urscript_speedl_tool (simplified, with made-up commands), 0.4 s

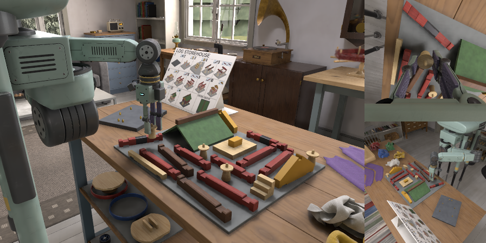R -102 359 871, 0 100 0, 51 0 86, 33. Base. Camera 1253, 0 37 93, 100 0 0

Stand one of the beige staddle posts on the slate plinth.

speedl(in_tool([0.086, 0.080, 0.000, 0.00, 0.00, 0.00]), a=5)
rq_move(205)
set_base([0.000, 0.000, 0.000])
